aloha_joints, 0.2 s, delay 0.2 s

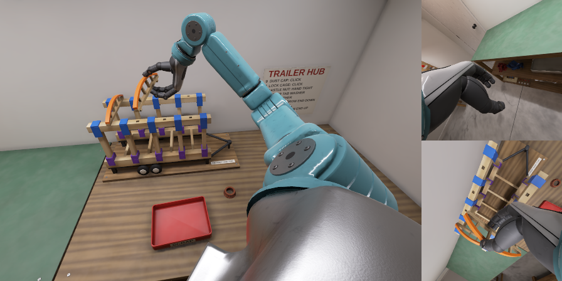R joints 43 64 1 98 74 -94 166, 530 -471 344, 90 34 -26, -21 -19 -96, 35, tips 15 20 124, 21 69 125, 4 70 125. L joints 92 81 -80 117 70 -67 40, 469 380 242, 0 1 -100, -100 0 0, 50, tips 15 -14 124, 22 -80 125, 4 -79 126. Torso joints 363. Base. Head -60 39. Camera 92 -74 570, 39 -67 -63, -87 -50 0
[1.610, 1.415, -1.396, 2.046, 1.224, -1.178, 0.691, 0.53, 0.015, -0.014, 0.124, 0.022, -0.080, 0.125, 0.004, -0.079, 0.126, 0.744, 1.114, 0.020, 1.708, 1.284, -1.638, 2.901, 0.36, 0.015, 0.020, 0.124, 0.021, 0.069, 0.125, 0.004, 0.070, 0.125, 0.363, 0.000, 0.000, 0.000, -1.052, 0.682]

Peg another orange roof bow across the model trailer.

[1.610, 1.417, -1.396, 2.047, 1.226, -1.176, 0.689, 0.52, 0.015, -0.013, 0.124, 0.022, -0.080, 0.125, 0.004, -0.080, 0.125, 0.754, 0.914, 0.042, 1.305, 1.386, -1.420, 2.463, 0.20, 0.016, 0.042, 0.119, 0.021, 0.056, 0.122, 0.005, 0.063, 0.122, 0.363, 0.000, 0.000, 0.000, -1.051, 0.682]
